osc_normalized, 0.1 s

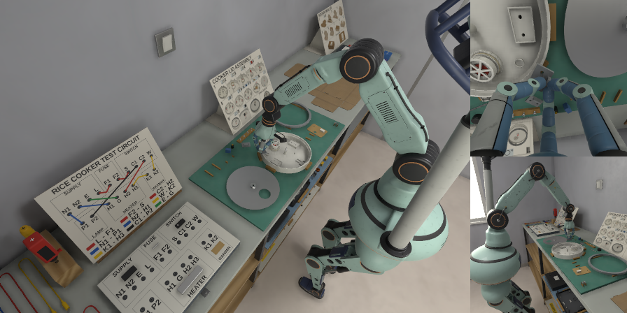R 508 73 86, 7 10 -99, 54 83 12, 2, tips 0 -13 146, 6 3 145, -6 4 145. Base. Camera 99 831 967, 39 -54 -74, -79 -62 4

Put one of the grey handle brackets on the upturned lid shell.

[-0.102, -0.021, 0.000, 0.013, -0.033, 0.191, 1.00, 0.000, 0.000, 0.000, 0.000, 0.000, 0.000, 0.000, 0.000, 0.000, 0.000, 0.000, 0.000]
